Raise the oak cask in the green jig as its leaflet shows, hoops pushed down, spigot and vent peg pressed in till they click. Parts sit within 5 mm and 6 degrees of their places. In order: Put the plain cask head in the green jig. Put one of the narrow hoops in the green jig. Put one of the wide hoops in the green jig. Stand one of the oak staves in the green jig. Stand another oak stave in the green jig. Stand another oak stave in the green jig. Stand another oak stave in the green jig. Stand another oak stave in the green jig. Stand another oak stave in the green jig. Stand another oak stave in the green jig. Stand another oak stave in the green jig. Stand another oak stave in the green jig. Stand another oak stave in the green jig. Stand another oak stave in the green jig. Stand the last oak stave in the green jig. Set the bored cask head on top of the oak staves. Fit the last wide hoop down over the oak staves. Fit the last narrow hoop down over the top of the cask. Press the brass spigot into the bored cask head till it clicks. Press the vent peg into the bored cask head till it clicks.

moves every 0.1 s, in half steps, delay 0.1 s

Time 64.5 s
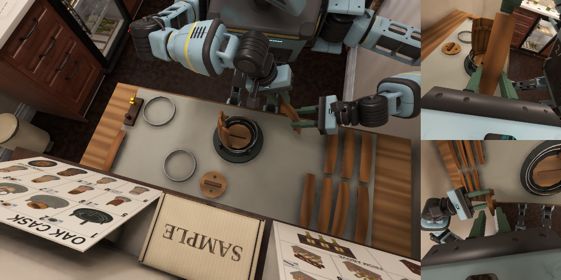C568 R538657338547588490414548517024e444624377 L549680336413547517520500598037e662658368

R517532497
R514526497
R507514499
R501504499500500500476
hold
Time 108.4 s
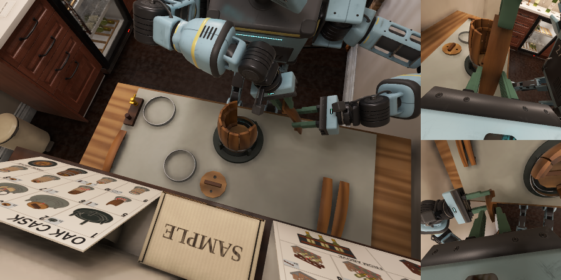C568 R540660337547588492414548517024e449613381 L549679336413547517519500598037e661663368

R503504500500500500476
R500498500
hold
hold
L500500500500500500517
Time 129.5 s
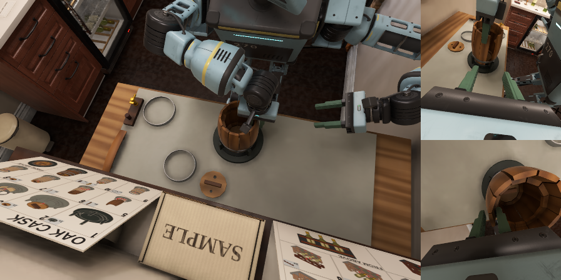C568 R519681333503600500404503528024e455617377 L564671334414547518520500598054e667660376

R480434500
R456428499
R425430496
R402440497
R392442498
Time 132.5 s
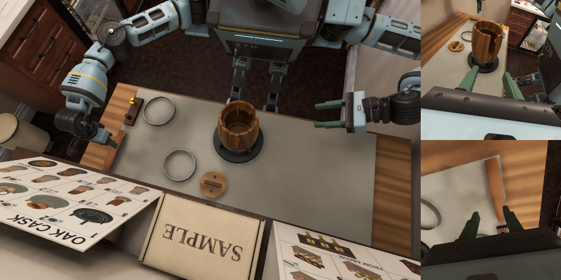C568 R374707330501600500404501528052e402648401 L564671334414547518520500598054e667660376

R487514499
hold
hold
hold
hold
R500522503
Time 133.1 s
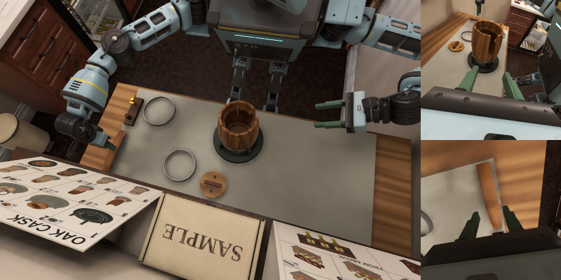C568 R371711329500600500404500528052e403651399 L564671334414547518520500598054e667660376

R499544504499500501500
R499552504
R499548501
R500542500
R500536500
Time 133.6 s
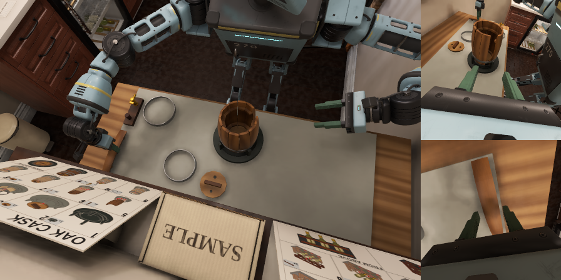C568 R370721330500600499404500528052e402655400 L564671334414547518520500598054e667660376

R500520500
hold
hold
R500500500
R500500500500500500460
R500500500500502500460
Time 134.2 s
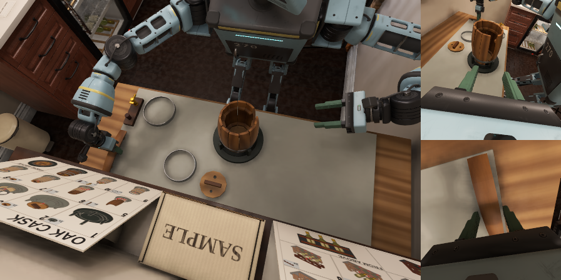C568 R370726330500600499404500528052e403658399 L564671334414547518520500598054e667660376

R500500500500502500460
R500500500500500500490
R500496500500500500490 L497500500501498499469
R500478500500500500490 L480496503507492496500
R500454500 L459490507513484493500
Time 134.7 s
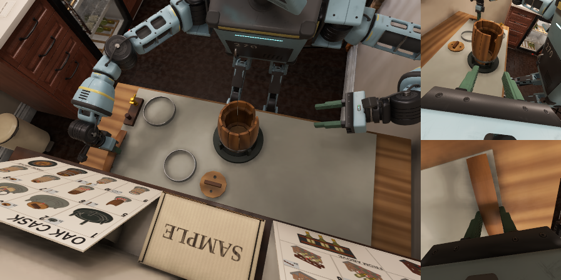C568 R370726330500600499404500528037e403658399 L564671334414547517520500598045e666660376

R509428503497494497500 L436484513521476487500
R521414504493490496500 L420480516528468483500e463492441
R544426509486480492500 L414480516530466481500
R568446516480468486500 L415480518528466483500
R584460520476460482500 L417480519530466481500
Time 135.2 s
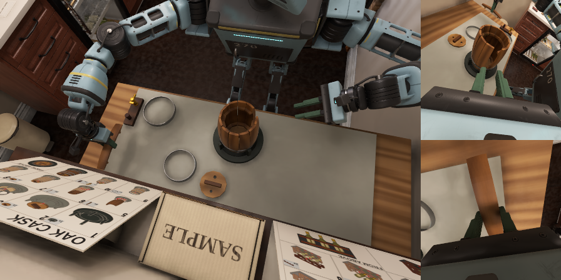C568 R376708331503600493402504520037e398649408 L547667337417556508496479598023e659659364

R598466523470454479500 L411480519532464481500
R608468524467450476500e472504579 L405478519534460480500e403444422
R613468527466448475500e479508569 L400476522535458478500e389430430
R618468529464446473500e485514561 L398476524535458478500e378424442
R623466531464444473500 L397476525537458477500
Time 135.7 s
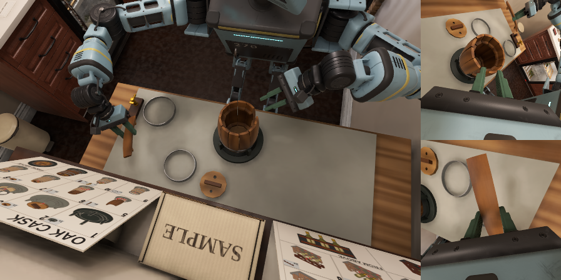C568 R405697338531591471408522468037e389650432 L519661343429571500454455577023e628643340

R622464533464444473500 L396476526538458478500
R621464534462444473500 L397476528538456478500
R621464534462444473500 L400476528537458477500
R619464536464444473500 L406478528532462478500
R618464537464444473500 L415480523530466481500
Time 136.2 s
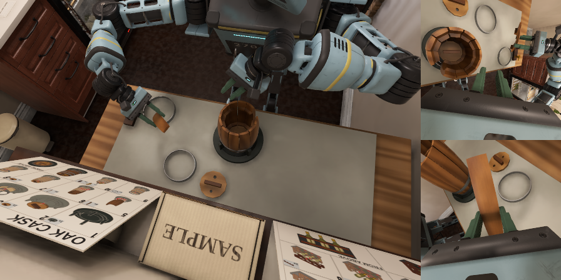C568 R438688347566569469443519420037e388654439 L491654350446584502421449534023e591626337

R609466537466448475500e501506484 L437486516521474487500
R599468533470454479500 L459490510514484491500
R574476525477466483500 L483494506508492497500
R548486517486476489500
R523492505491488494500
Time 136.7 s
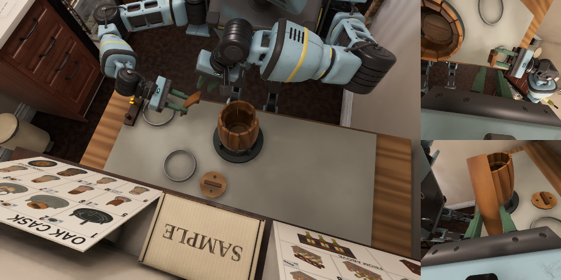C568 R463680355586548485482502402037e388656435 L479651354454588507412453512023e578622340

R507498501
hold
hold
L500500500
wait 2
L494514503e499498501
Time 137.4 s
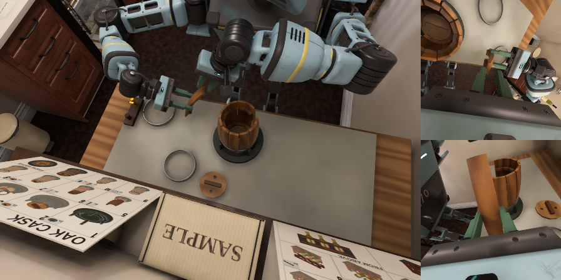C568 R465679356587547487485500401037e388656434 L479651354453588507413453512023e578623340

L492530506
L489536506
L486536503
L486532503
L487526504
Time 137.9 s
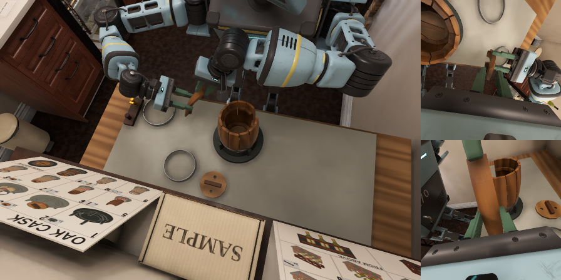C568 R465679356587547487485500401037e388656434 L476659355454588507413453512023e576624339

L493514501
L497504500500502500477
hold
hold
hold
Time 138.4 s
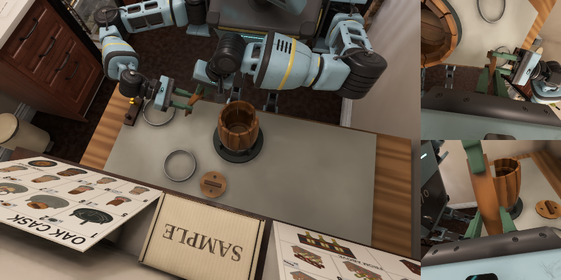C568 R465679356587547487485500401037e388656434 L474662355454588507413453513012e575626339

R500500500500500500517
hold
hold
hold
R497498500 L503500500
R480490503 L520500500499506499500
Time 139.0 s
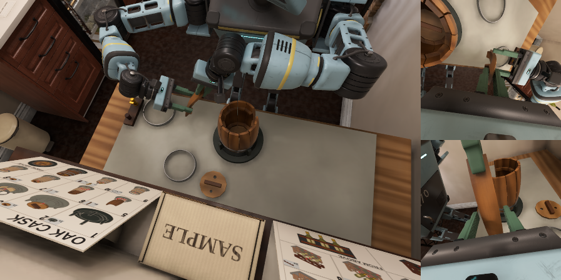C568 R465679356587547487485500401054e388656434 L474662355454588508413453513012e575626339

R465484499501500501478 L540500502496516496500
R469496472503502511500 L545498511493534493500
R482516441504504521500 L544498518490552487500
R508540418507504530500e522478412 L543500522487564485500
R527554404507506532500e534474394 L543500525487568485500
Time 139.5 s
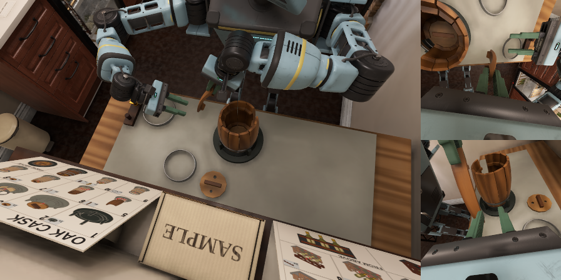C568 R459681345580559487483501401032e390654425 L486662358466593515420463548012e579628337

R537558399506508534500e546472388 L544500524487568485500
R536558401506508534500 L545498519489568486500
R534560402506506534500 L548500514487568487500
R536560401507506532500 L550498507487570490500
R536560401507508532500 L549500498487570493500
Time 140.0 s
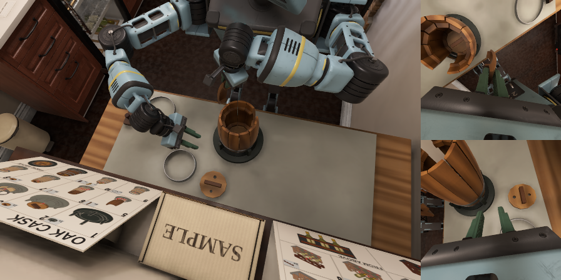C568 R469697318557581488477502403032e407649395 L499662363490598518464480591012e577629337

R534558402506508534500 L549500492487568496500
R533554406506506534500 L552500487487568499500e528496497
R530548415505506530500 L555498481489570500500e542484500
R523536436503504523500 L555498478490572502500e551478502
R515524456502504516500 L552500475492570503500e552486501
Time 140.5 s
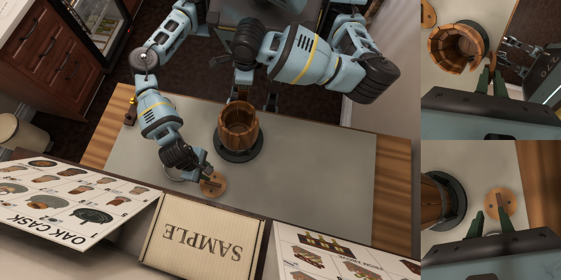C568 R476709296535593491472501404032e430649375 L512661360499599510521490597012e582628336

R505514477 L551500474490570504500e554490502
L549500473489572503500e551494502
L541498470490572502500e545492505
L529500464494570500500e535496504
L517500460496566501500e526492505
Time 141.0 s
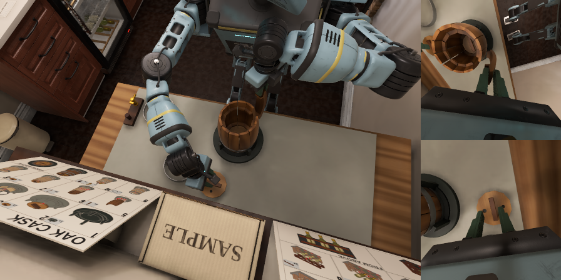C568 R478712292530595491470500404032e440652370 L525662351501600501581499558012e598626337

L507500459499560501500e513500501
L500498466500546500500e501510496
L497500475500532500500e499502499
Le500492503
L500500497499504499500
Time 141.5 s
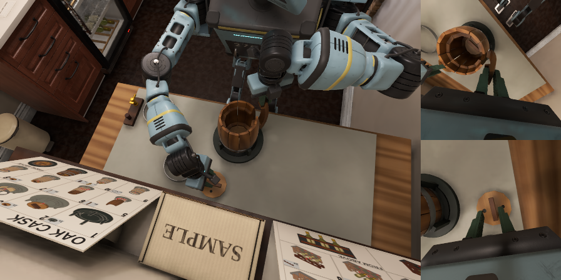C568 R477712292530595491470500404032e440651370 L525661343500600500597500525012e600626337

hold
L500500500500500500500
hold
hold
R494520500501498501500 L484508502
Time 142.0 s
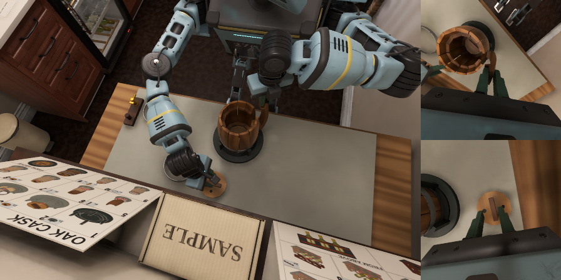C568 R478712292530595491470500404032e440651370 L526662343500600500597500524012e600625338

R487538499 L473516502
R489548497500498500500 L472528500499502499500
R496544496 L479536502
R504540499 L489544500
R508532497 L497548500
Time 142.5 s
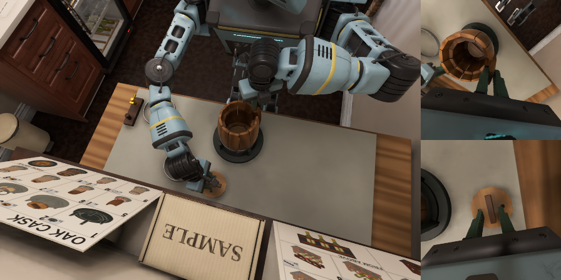C568 R476722291530595492472500404032e441657370 L520668343501600499597499523012e595627336

R506520497 L499544499
L497540500
L497532500e500510497
L497526500
L497520500
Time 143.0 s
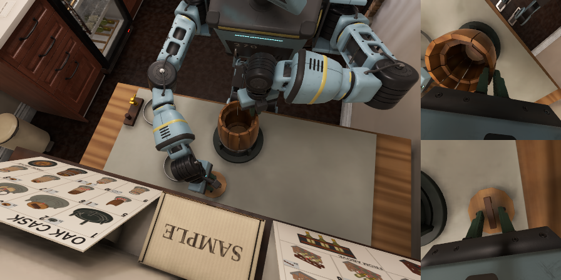C568 R477726291530595492472500404032e442660369 L519680343501600499597499523012e595633334

L497516500
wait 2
L500500500
hold
R500500500500500500468 L500500500500500500511
hold
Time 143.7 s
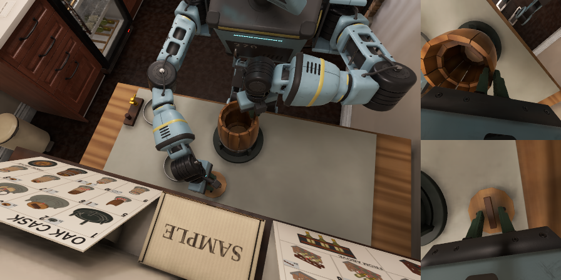C568 R477726291530595492472500404032e442660369 L519682343501600499597499523012e594634334

hold
hold
R500496500 L500496500
R500478500 L500478500
R500456500 L501456499503498500540
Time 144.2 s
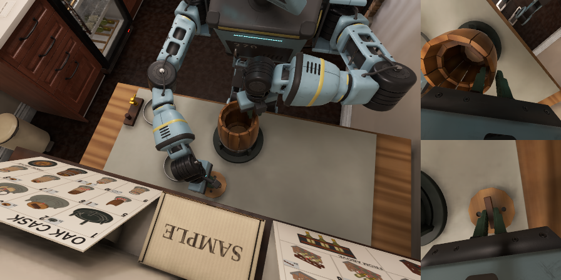C568 R477725291530595492472500404013e442659369 L519681343501600499597499523023e594634334

R500426500e497452503 L507436496504492501540
R500404500 L520424488509480503540
R500390500 L539422480517462508540
R501388501 L556432471526446514526e575490512
R501382499 L563454467528438517500
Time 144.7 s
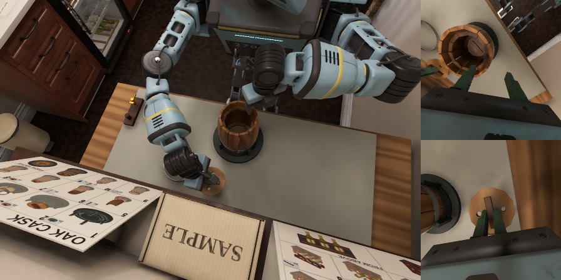C568 R477705291530595491472500404013e441648370 L523665341497600506592500538072e599629336

R503384500499498501500 L562480465526438520500
R504388507 L560512464524438521500
R506394517 L556534466520440522500
R513426538 L546548470514450520500
R520460559 L535552476509462517500e572538529
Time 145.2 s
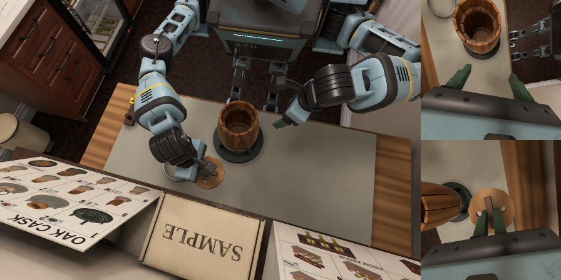C568 R478674293529595491472499404013e445633372 L540662331470593520556500583083e626636341

R523478573 L527552481506468514500
R528486586501500499500e441464546 L521542484506474511500
R535492596e445464550 L518534487504482507500
R536498603e450470549 L513520493501490504500
R538500607e457474547
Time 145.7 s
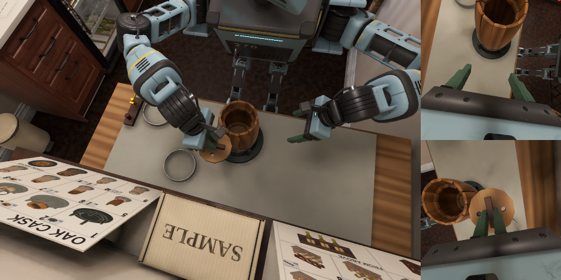C568 R485667314529595491472499404013e430623384 L547674326453587515530499595083e641646348

R536498603
R532502593503500500500
R523506568
R516514541
R507512518
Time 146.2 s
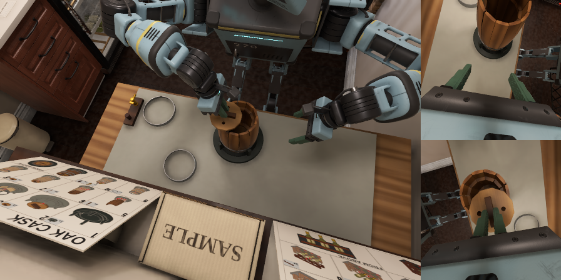C568 R495668340529595491472500404013e421618395 L548675326452587514528500596083e642646348

hold
hold
hold
hold
R520498491
R537498486499498499500
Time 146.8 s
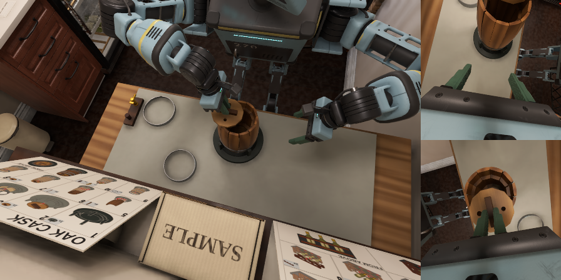C568 R495669341529595492472500404013e420618395 L548675325452587514528500596083e642646348

R541504484e534492477
R535512487
R521522493
R506532497
R499532499
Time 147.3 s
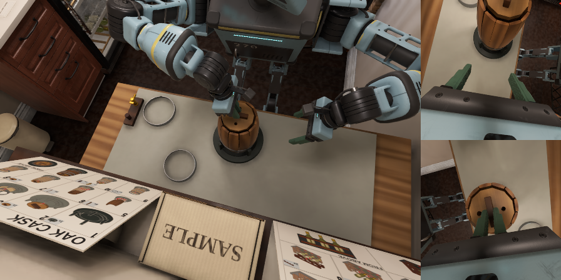C568 R504671338530595491473500404013e427617390 L548675325452587514528500596083e642646348

R499524501
R500518500
R500514500 L500500500
R500508500
hold
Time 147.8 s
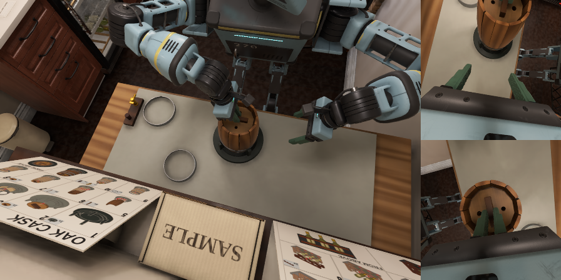C568 R504677337531595491473499404013e426620389 L548675326452587514528500596083e642646348

hold
R500500500500500500500
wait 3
R500500500500500500515
hold
hold
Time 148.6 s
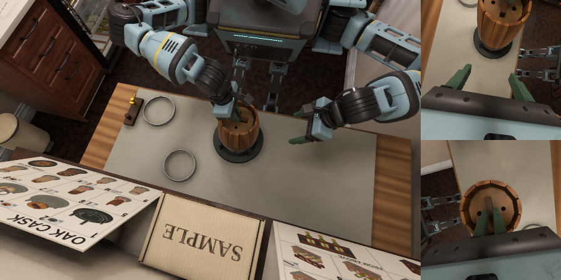C568 R504677337531595491473499404017e426620389 L548675325452587514528500596083e642646348

hold
hold
R500484500501500501500
R497464500500500503490
R477448506499496504500
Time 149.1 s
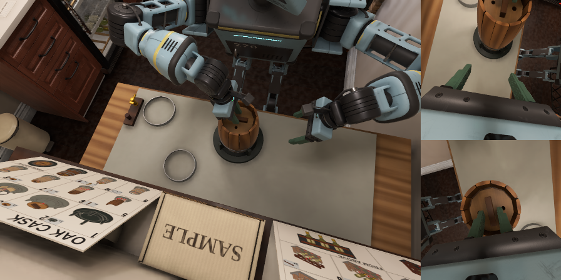C568 R504675337530595491473500404027e426620389 L548675325452587514528500596083e642646348

R451444513499492504500
R417460522499486507500
R390488529499480513500e441504554
R379508532497478514500
R382514532497480514500
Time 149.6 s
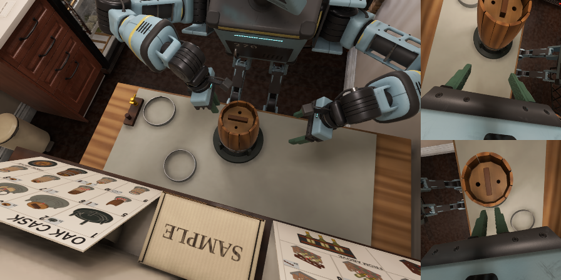C568 R480666344523597492487495401018e413619402 L548675325452587514528500596083e642646348

R383524531497480514500
R381532529497480514500e441548554
R387546529497480514500e445556553
R396560526499482513500e452552554
R410576523497484511500e461546554
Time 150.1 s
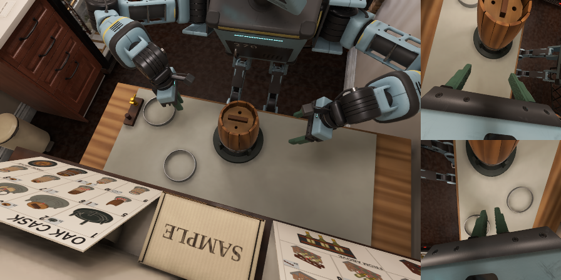C568 R452675351513599493505492400018e400629414 L548675325452587514528500596083e642646348

R420588519496486510500
R425596519497488509500
R429596518496488507500
R435596518496488507500
R441588515496490507500
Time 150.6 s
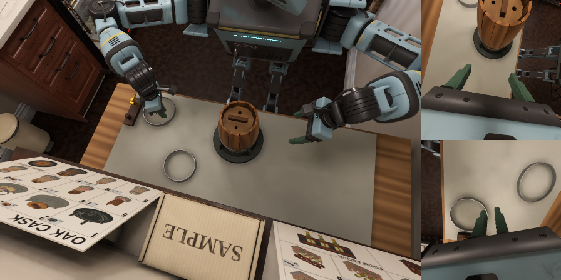C568 R429702357505599491519490402018e390646430 L548675325452587514528500596083e642646348

R453570510497492506500e492526526
R468548507e496514516
R484524504500498503500e497506509
R494508503e499502504
Re500498500
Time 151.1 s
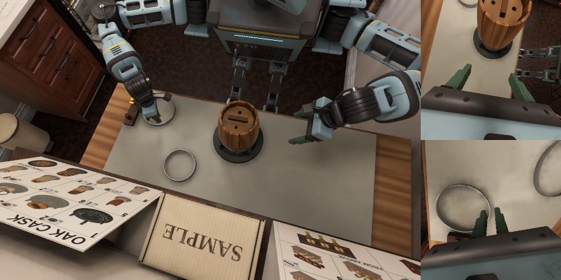C568 R421714359502599490524489403018e389650434 L548675325452587514528500596083e642646348

R500500500
hold
hold
hold
R497520500500496500500
R496542501499494499500
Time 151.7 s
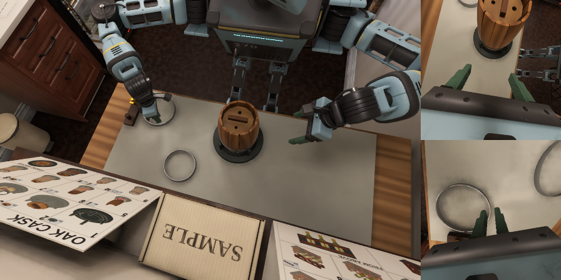C568 R421714359502599490524489403018e389650434 L548675325452587514528500596083e642646348

R496550501499496499500
R497548500500496500500
R499542499
R500534497
R500520497
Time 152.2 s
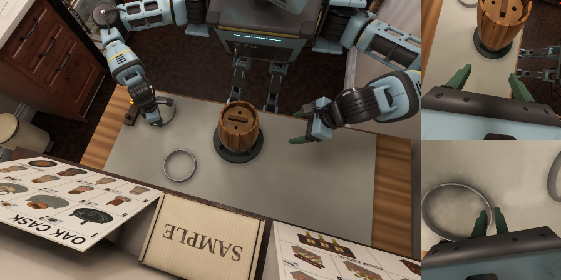C568 R420726359503599490528489404018e389654433 L548675325452587514528500596083e642646348

R501508499
hold
hold
R500498500500500500482
hold
